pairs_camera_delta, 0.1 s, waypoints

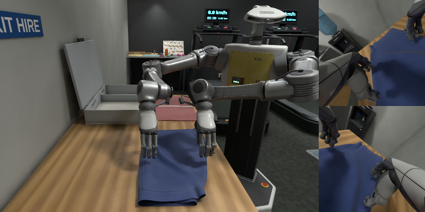R -31 165 804, -2 94 34, 6 34 -94, 70, tips 12 8 134, 25 94 136, 7 93 135, -11 94 131. L 163 163 816, -1 94 34, -6 -34 94, 69, tips 12 -8 134, 25 -94 135, 7 -94 135, -11 -94 131. Base. Camera 479, 2 -94 -34

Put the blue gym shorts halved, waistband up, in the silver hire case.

R: position x=+0 y=+17 z=+7 rotation rx=-0.1 ry=+0.4 rz=+0.0 grip=-1 thumb thumb_x=+0 thumb_y=+1 thumb_z=+0 index index_x=+0 index_y=-1 index_z=+0 middle middle_x=+0 middle_y=+0 middle_z=+0 ring ring_x=+0 ring_y=-1 ring_z=+0 | L: position x=-2 y=+18 z=+7 rotation rx=-0.2 ry=+0.0 rz=+0.4 grip=-1 thumb thumb_x=+0 thumb_y=+0 thumb_z=+0 index index_x=+0 index_y=+0 index_z=+0 middle middle_x=+0 middle_y=+0 middle_z=+0 ring ring_x=+0 ring_y=+0 ring_z=+0 | base forward=+0 left=-1 turn_left=+0.0
